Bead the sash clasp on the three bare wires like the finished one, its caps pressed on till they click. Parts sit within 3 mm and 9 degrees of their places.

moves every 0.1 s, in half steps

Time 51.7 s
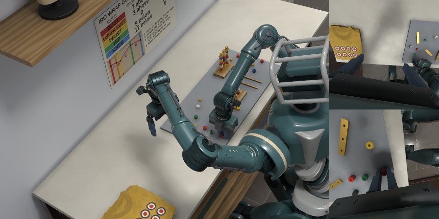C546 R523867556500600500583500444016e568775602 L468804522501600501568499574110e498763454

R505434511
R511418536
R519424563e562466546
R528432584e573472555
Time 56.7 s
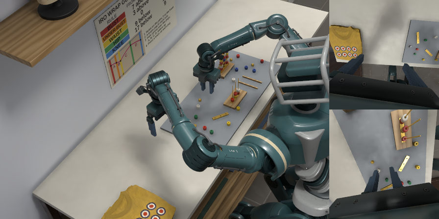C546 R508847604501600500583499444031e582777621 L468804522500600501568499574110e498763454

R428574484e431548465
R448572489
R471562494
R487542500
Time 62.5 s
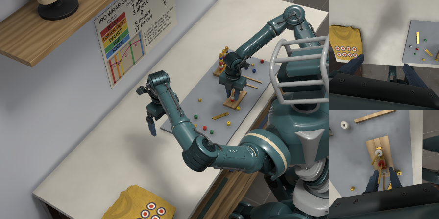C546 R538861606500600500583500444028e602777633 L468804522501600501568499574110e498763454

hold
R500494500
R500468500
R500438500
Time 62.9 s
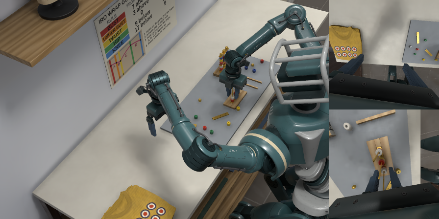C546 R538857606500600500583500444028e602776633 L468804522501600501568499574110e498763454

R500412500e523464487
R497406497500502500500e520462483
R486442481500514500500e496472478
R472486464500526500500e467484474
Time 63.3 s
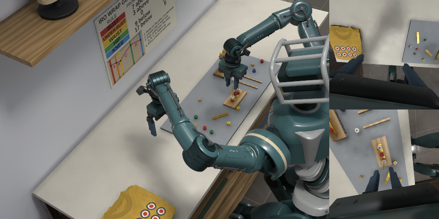C546 R536842604500600500579500439028e605769629 L468804522501600501568499574110e498763454

R465522454500532500500e448492472
R463536453500536500500
R465542454498536501500
R465546454498538501500
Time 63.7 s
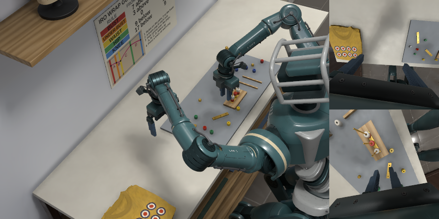C546 R528849594500600500562500421028e594769624 L468804522501600501568499574110e498763454

R468550457500538500500
R469552461500536500500
R477548472500530500500
R486542481501526502500
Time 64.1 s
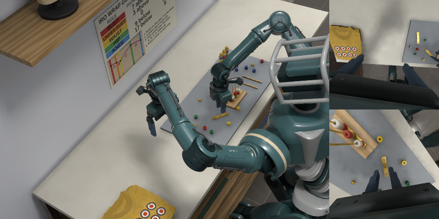C546 R523860587501600500541500409028e583771618 L468804522501600501568499574110e498763454

R493526490501516502500
hold
R500500500
hold
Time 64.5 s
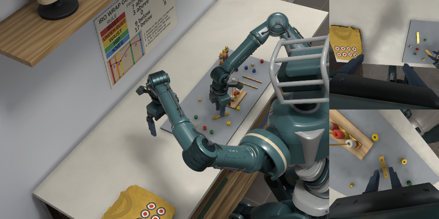C546 R522862586500600500536500407028e581772617 L468804522501600501568499574110e498763454

hold
hold
R500520500
R500540500e486512496
R500540500
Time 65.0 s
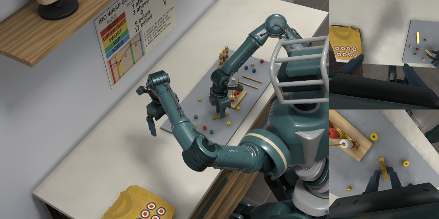C546 R522867587500600500536500407028e580773617 L468804522501600501568499574110e498763454

R500522500
hold
R500502500
R500500500500500500472
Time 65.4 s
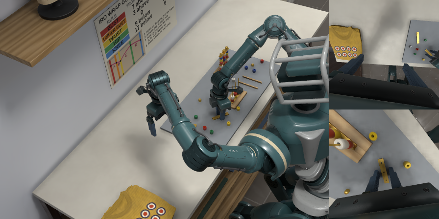C546 R522869586500600500536500407028e579774616 L468804522501600501568499574110e498763454

hold
hold
hold
hold
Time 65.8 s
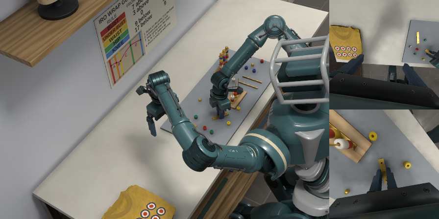C546 R522869586500600500536500407014e579775616 L468804522501600501568499574110e498763454

hold
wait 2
R500468500500496500500
R501436502500490500500
R505408509500478500500
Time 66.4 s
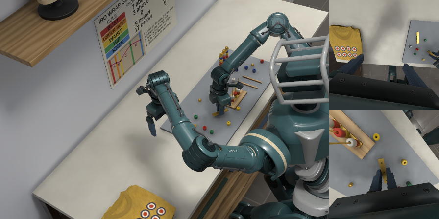C546 R523860587500600500541500409014e581772617 L468804522501600501568499574110e498763454

R511402515500470500500
R521402527500466500500
R531408539499464498500e561476523
R542422554499464498500e567484528
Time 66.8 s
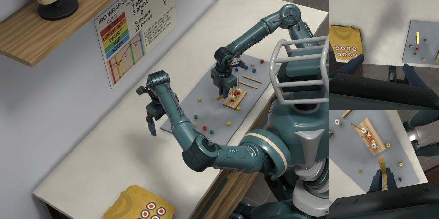C546 R528840593500600500562500422014e593767621 L468804522501600501568499574110e498763454

R548438567500466500500e573494534
R557460577500466500500e577506541
R557482577502466499500e573516541
R545504559501472498500e554520532
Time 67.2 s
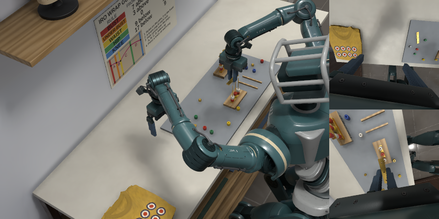C546 R539833608499600500579501439014e609767629 L468804522501600501568499574110e498763454

R529518539501480498500e532520522
R514516519e514512510
R504508507500496500500e506504505
hold
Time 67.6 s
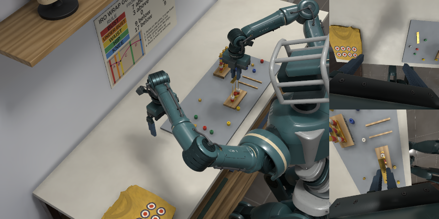C546 R542836612500600500583500445014e613770632 L468804522501600501568499573110e498763454

hold
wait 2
R500514500
R500526500
R500528500
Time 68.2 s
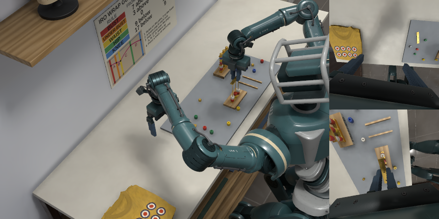C546 R542838612500600500583500445014e612771632 L468804522501600501568499574110e498763454

R500520500
R499516498
R500514500
R500508500
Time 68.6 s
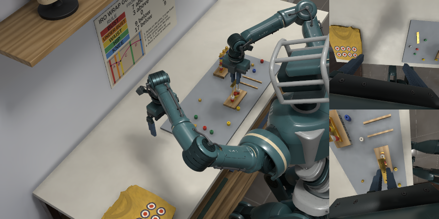C546 R541842612500600500583500445014e612772633 L468804522501600501568499574110e498763454

hold
R500500500
hold
R500504500
R500526500
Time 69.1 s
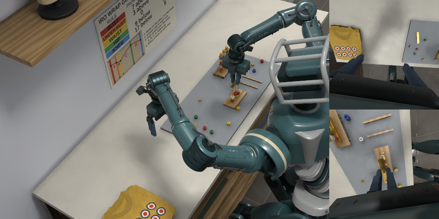C546 R541843612500600500583500445014e612773633 L468804522501600501568499574110e498763454

R500550500
R500564500
R500562500e485518505
R500544500
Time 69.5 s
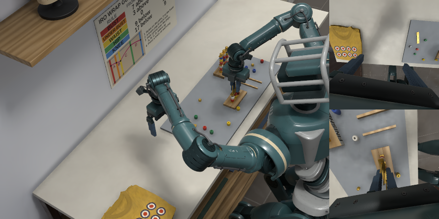C546 R542856612500600500583500445014e609777635 L468804522501600501568499574110e498763454

R500524500
R500510500
hold
hold
R500500500500500500518
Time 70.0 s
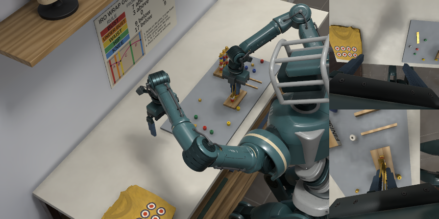C546 R541858612500600500583500445014e608778635 L468804522501600501568499574110e498764454

hold
hold
hold
R500494500
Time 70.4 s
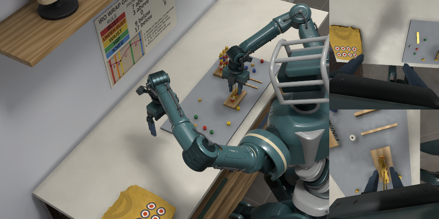C546 R541858612500600500583500445032e608778635 L468804522501600501568499574110e498764454

R500468500
R502436501
R507414508
R512412519e535470491
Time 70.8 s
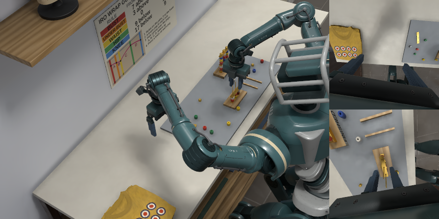C546 R542847612500600500583500445032e612774634 L468804522501600501568499574110e498764454

R529444548
R549484577
R560512595
R560520595e570532518
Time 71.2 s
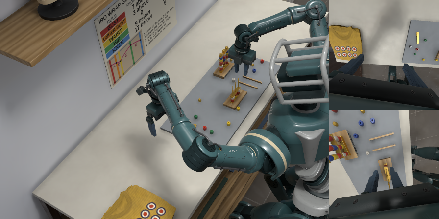C546 R551840626500600499583500445032e624776637 L468804522501600501568499574110e498763454

R560524593e567530513
R560524593e562536512
R558528593e557552516
R557532591e552554513
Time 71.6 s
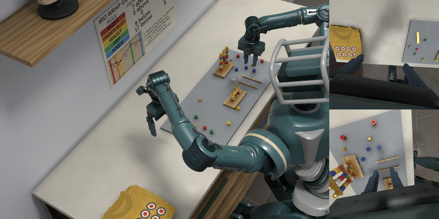C546 R563846645500600499583500445032e638784640 L468804522501600501568499574110e498763454

R556534589e546544507
R556538588e539542505
R553544584e533544505
R549548579
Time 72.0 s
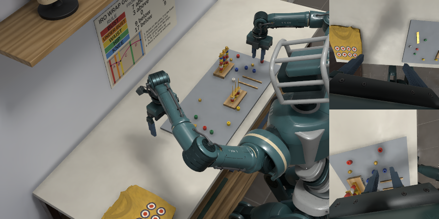C546 R575854663500600499583500445032e646794641 L468804522501600501568499574110e498764454

R537548560
R523542535
R510526514
hold
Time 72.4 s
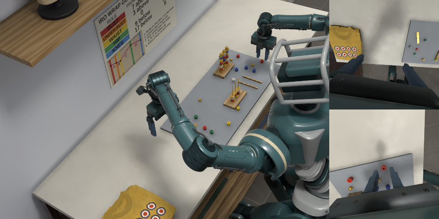C546 R581862672500600499583500445032e648798642 L468804522501600501568499574110e498763454

hold
R500500500
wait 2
R498518501
R498534501
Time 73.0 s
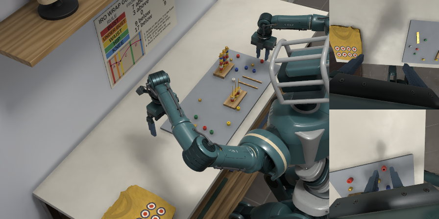C546 R581863672500600500583500445032e648798642 L468804522501600501568499574110e498763454

R500532500
R500518500
R500508500
hold
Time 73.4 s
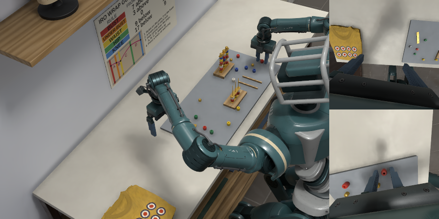C546 R581868672500600500583500445032e648800642 L468804522501600501568499574110e498763454

hold
R500500500500500500469
hold
hold
